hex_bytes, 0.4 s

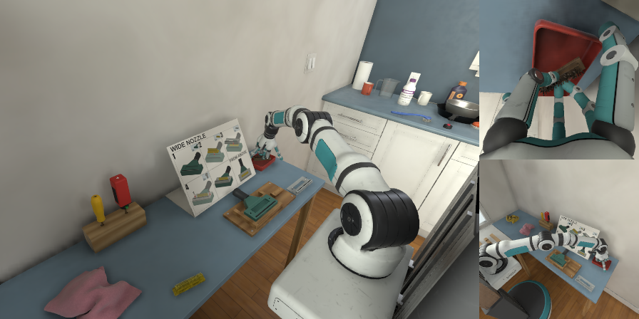R 182 702 1175, -7 96 26, -24 -27 93, 10, tips 0 -13 146, 90 -30 145, 7 10 145, -8 10 146, -98 -32 142. Base. Camera 753, 4 53 85, 100 -8 0

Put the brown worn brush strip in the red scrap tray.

7F77D589C800800800EBD80077F84080080080081D8548267E485282680080080D800800800
